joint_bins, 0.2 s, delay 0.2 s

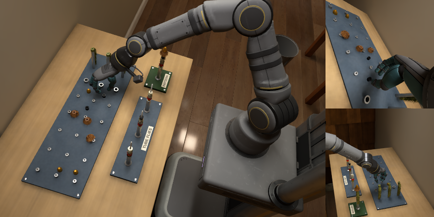R joints 43 39 39 102 2 17 -43, 554 -22 45, -1 0 -100, 90 43 -1, 19, tips 12 24 104, 20 55 106, 5 56 105. Torso joints 508. Base. Camera 345 479 802, 0 -55 -84, -95 -25 16

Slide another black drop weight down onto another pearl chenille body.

126 132 125 128 127 123 128 61 128 128 128 128 128 128 128 128 128 128 128 128 128
